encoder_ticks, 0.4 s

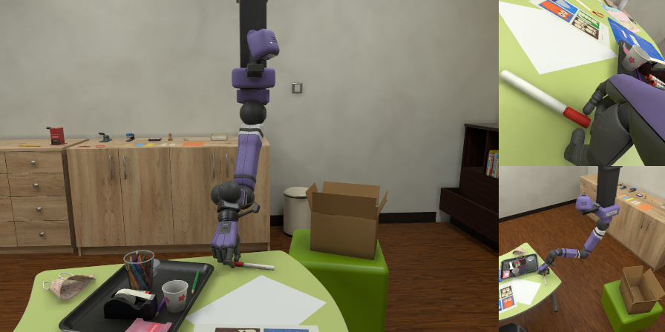R joints 19 22 95 -39 -77 42, 580 -89 659, 4 15 -99, 96 -28 0, 9, tips 18 28 104, 18 68 105, 6 36 86, -8 32 78, -18 32 71. Torso joints 42. Base. Camera 1642 -82 1187, -98 4 -20, 4 100 -1
2259,2296,3125,1600,1176,2525,9,18,28,104,18,68,105,6,36,86,-8,32,78,-18,32,71,42,0,0,2048

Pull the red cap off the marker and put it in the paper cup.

2253,2291,3123,1634,1180,2495,2,18,33,104,19,62,105,6,36,86,-9,32,77,-18,33,71,42,0,0,2048
